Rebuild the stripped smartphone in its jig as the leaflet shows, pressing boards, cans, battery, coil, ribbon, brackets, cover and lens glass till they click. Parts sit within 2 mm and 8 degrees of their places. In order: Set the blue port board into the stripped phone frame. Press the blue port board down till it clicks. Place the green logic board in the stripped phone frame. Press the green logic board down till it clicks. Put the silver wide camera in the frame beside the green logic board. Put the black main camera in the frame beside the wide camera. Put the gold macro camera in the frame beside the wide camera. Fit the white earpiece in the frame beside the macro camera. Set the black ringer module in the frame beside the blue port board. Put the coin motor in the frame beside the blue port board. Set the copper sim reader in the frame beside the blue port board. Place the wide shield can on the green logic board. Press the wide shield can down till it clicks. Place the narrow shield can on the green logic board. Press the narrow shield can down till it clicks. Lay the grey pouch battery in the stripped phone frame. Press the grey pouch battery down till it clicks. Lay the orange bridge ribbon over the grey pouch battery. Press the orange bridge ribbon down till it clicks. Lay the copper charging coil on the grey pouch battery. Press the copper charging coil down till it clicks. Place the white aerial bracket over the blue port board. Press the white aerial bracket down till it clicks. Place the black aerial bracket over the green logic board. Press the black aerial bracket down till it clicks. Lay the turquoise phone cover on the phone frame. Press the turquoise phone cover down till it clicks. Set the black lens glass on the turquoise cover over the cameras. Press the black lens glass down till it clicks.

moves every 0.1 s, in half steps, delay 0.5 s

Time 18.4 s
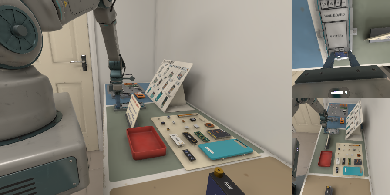C517 R461577457500600500526500403044e458453398

R498500499500502500460
R498502499500502500468
hold
R499500498
R499500498
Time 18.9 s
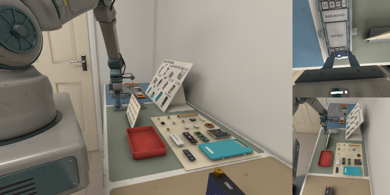C517 R461577457500600500526500403044e458453398

R500504500
R500510500
R500514500
R500516500
